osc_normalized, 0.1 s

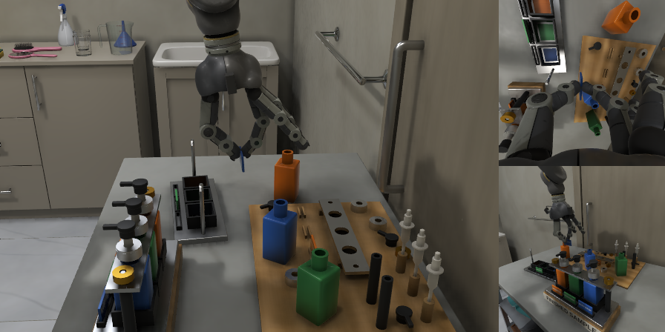R 543 295 179, 14 5 -99, 93 32 15, 0, tips 0 -13 175, 30 106 171, 0 9 178, -30 107 171. Camera 748 -539 537, -20 89 -42, 98 22 0

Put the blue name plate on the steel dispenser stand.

[-0.167, -0.015, -0.008, 0.007, -0.020, 0.020, 1.00, 0.000, 0.000, 0.000, 0.000, -0.012, 0.008, 0.000, 0.000, 0.000, 0.000, -0.010, 0.006]
